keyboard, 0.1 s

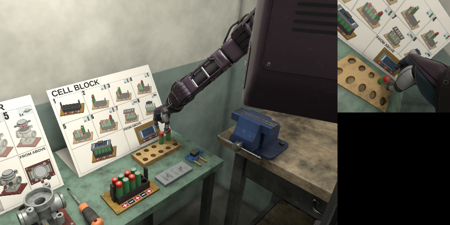R -17 527 876, 0 100 0, -66 0 75, 20, tips 13 17 105, 13 62 106, 5 36 62, -8 34 55, -18 33 50. Camera 1415, 1 47 89, 100 -2 0

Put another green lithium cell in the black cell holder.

> f3 x9 thumb 0 3 0 index 0 -3 0
